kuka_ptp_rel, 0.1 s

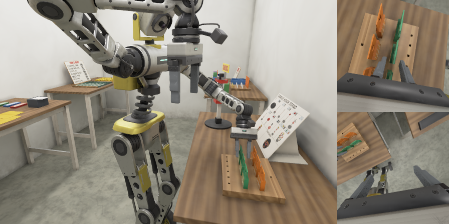R joints -11 123 24 115 123 -85 34, 348 -319 1165, 0 0 -100, 0 -100 0, 110. L joints 42 31 -64 85 67 -58 -35, 468 65 814, 13 -48 -87, -97 -25 0, 36. Torso joints 472. Base. Camera 541 -782 1277, -44 84 -31, 89 46 -1

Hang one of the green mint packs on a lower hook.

L: PTP_REL {A1 -0.26, A2 -0.98, A3 -0.26, A4 -1.52, A5 -0.25, A6 0.72, A7 -0.59}
